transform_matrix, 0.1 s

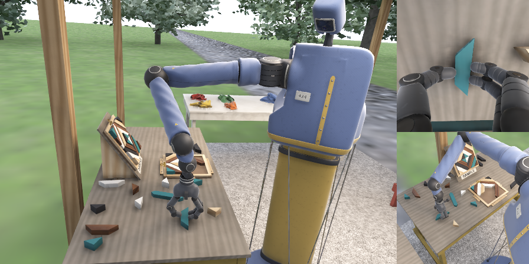R 581 -394 862, 0 0 -100, -52 85 0, 26, tips 0 -25 160, 15 24 161, -15 24 161. Base. Camera 1479 120 1659, -83 -44 -35, -49 87 6
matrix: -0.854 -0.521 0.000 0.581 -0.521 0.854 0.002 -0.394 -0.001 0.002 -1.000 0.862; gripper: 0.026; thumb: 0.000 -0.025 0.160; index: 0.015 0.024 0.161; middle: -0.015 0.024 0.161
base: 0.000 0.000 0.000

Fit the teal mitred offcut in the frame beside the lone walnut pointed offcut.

matrix: -0.854 -0.520 -0.001 0.581 -0.520 0.854 0.002 -0.393 -0.001 0.002 -1.000 0.862; gripper: 0.011; thumb: 0.000 -0.023 0.159; index: 0.015 0.022 0.159; middle: -0.015 0.021 0.160
